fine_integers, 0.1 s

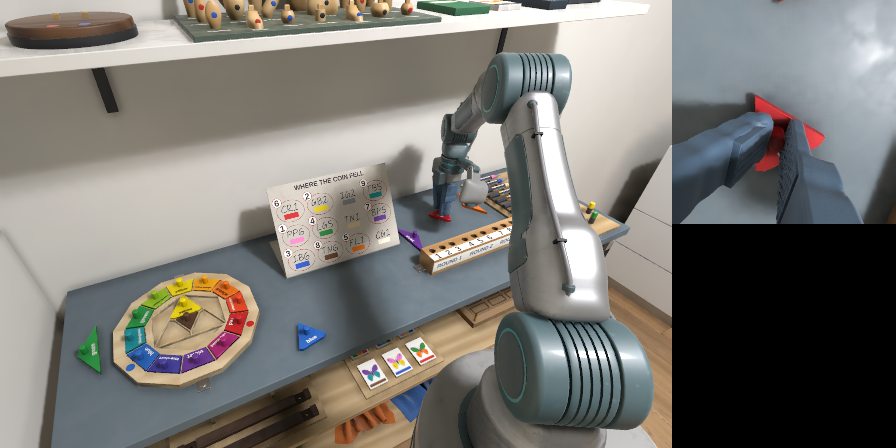R 428 -528 846, -4 2 -100, -87 50 4, 11. Base. Camera 68 364 1467, 53 -61 -59, -75 -66 1
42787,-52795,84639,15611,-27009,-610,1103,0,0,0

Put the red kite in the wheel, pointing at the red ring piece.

42700,-50995,87464,15203,-27258,-572,880,4,9,1
